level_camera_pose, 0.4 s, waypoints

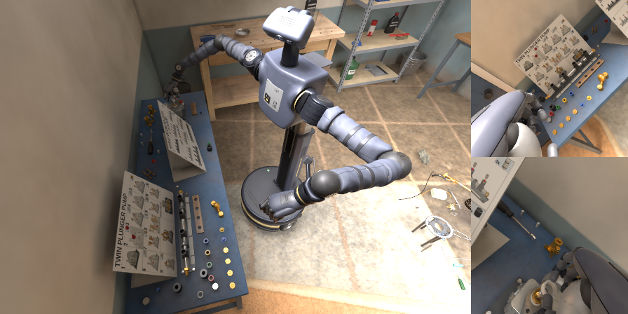R -458 926 1270, 4 99 -12, -89 -2 -45, 10, tips 18 29 107, 18 63 108, 6 45 63, -10 42 56, -22 42 51. L 115 707 336, 0 100 0, 100 0 2, 23, tips 17 -21 106, 16 -73 108, 6 -44 74, -10 -40 66, -21 -39 60. Base. Camera 1860, -3 77 63, 100 4 0
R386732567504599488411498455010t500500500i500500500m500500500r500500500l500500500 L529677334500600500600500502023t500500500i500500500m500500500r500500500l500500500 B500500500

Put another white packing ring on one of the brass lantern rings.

R386734567504599488411498455000t500504498i501495498m500500501
